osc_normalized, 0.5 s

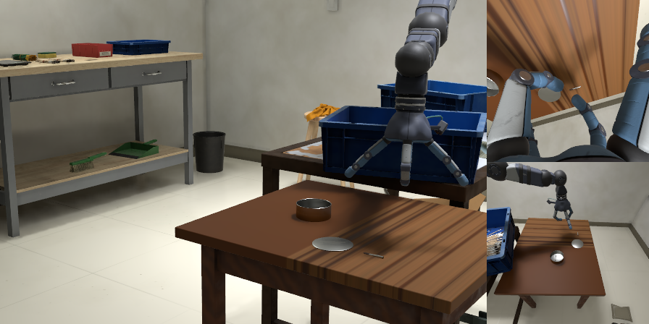R 571 179 126, 10 3 -99, 91 39 10, 23, tips 0 -20 132, 114 0 129, 0 20 133, -115 0 129. Base. Camera 1843 753 484, -77 -60 -22, -62 79 0

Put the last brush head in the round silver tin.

[0.000, 0.000, 0.000, 0.000, 0.000, 0.000, 0.69, 0.000, 0.000, 0.000, 0.000, 0.000, 0.000, 0.000, 0.000, 0.000, 0.000, 0.000, 0.000, 0.448, 0.000, 0.000]
